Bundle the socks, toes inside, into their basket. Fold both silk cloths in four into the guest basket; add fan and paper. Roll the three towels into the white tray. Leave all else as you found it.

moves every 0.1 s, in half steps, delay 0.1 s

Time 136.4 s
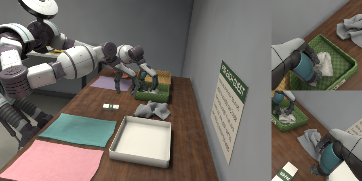C521 R499623575500600500599500517050t521523653i530593654m506593654e383599506 L536642651500600500405500532025t522465653i530420655m506420654e452618754

L500492500t500503500i500496500m500496500
L500484500t500506500i500494500m500494500
L499478498
L499478498e504484502
L500480500
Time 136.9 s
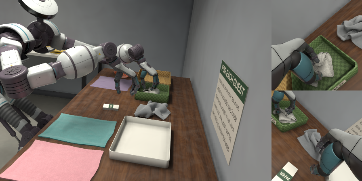C521 R499623575500600500599500517050t521523653i530593654m506593654e383599506 L536640651500600500405500532034t522469653i530415655m506415654e453617754

L500480503
L500480513500502500500
L498476524500506500500
L497476532500506500500
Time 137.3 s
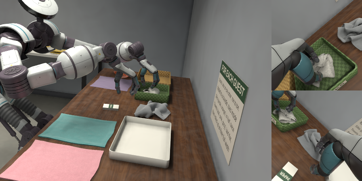C521 R499623575500600500599500517050t521523653i530593654m506593654e383599506 L536635652500600500405500532036t522470653i530414655m506414654e453614755

L497476532500506500500
L496476531500506500500
L497476532500506500500
L496478531498506501500
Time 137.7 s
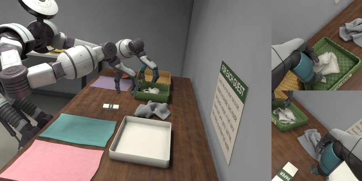C521 R499623575500600500599500517050t521523653i530593654m506593654e383599506 L535631658500600500407500536036t522470653i530414655m506414654e452612760

L497480530498506501500
L497486520
hold
hold
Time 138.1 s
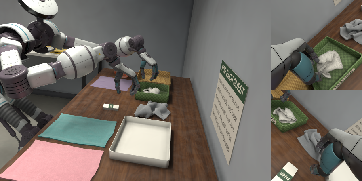C521 R499623575500600500599500517050t521523653i530593654m506593654e383599506 L534626664500600499408500540036t522470653i530414655m506414654e450611765

hold
hold
L508504491500504500500t500498500i500503500m500502500
L517506482500506500500t500495500i500506500m500505500
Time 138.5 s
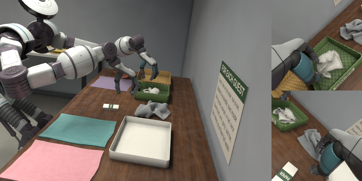C521 R499623575500600500599500517050t521523653i530593654m506593654e383599506 L534626664500600500408500540036t522470653i530414655m506414654e450611764

L520510477500508500500
L520508477500508500500i500506500m500505500e511494479
L520508480502508499500t500497500i500506500m500505500
L519506478502508499500i500506500m500505500
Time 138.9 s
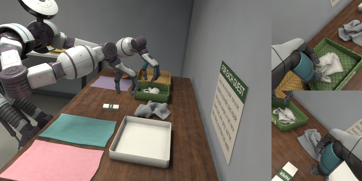C521 R499623575500600500599500517050t521523653i530593654m506593654e383599506 L539628659500600500411500545025t522465653i530421655m506419654e453610759

L517508477500508500500t500497500i500506500m500505500
L520508477500508500500t500497500i500506500m500505500
L520508477499508498500t500497500m500505500
L519508478499508498500t499496500m500505500
